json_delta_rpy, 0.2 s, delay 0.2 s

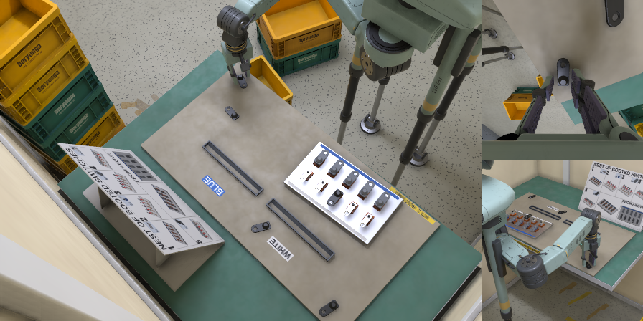R 456 -355 39, 0 0 -100, 88 -48 0, 31. Base. Camera 1084 375 1376, -27 -35 -90, -68 73 -8

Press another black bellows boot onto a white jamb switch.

{"arm": {"position": {"x": 0.0, "y": -1.1, "z": -2.8}}}
